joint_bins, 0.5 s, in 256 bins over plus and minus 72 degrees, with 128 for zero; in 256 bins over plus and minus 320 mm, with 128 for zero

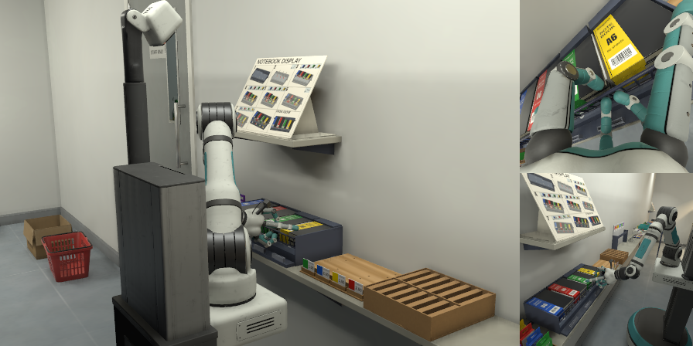R joints -63 33 112 -97 55 -38, 509 436 88, 91 0 -42, -42 2 -91, 23, tips 0 -20 133, 109 -36 133, 12 16 133, -11 15 133, -111 -36 131. Torso joints 559. Base. Camera -527 -1050 637, 54 82 -19, 83 -55 -2

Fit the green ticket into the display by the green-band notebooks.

126 127 130 127 132 128 37 128 128 128 128 128 128 128 128 128 128 128 128 128 128 128 128 128 128 128
